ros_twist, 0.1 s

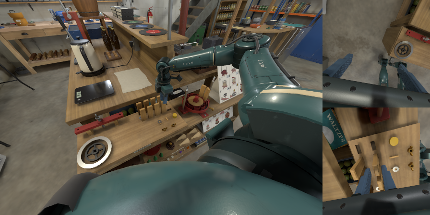R 471 -327 128, 0 0 -100, -99 12 0, 26. L 482 332 408, 0 0 -100, 0 -100 0, 110. Base. Head -35 46. Camera 95 -46 555, 56 -40 -72, -58 -82 0

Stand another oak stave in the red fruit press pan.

right_twist: {linear: {x: -0.001, y: -0.005, z: -0.034}, angular: {x: 0.00, y: 0.00, z: 0.00}}
right_gripper: {position: 0.026}
left_twist: {linear: {x: 0.000, y: 0.000, z: 0.000}, angular: {x: 0.00, y: 0.00, z: 0.00}}
left_gripper: {position: 0.110}
cmd_vel: {linear: {x: 0.000, y: 0.000}, angular: {z: 0.00}}
head: {pan: 0.00, tilt: 0.00}
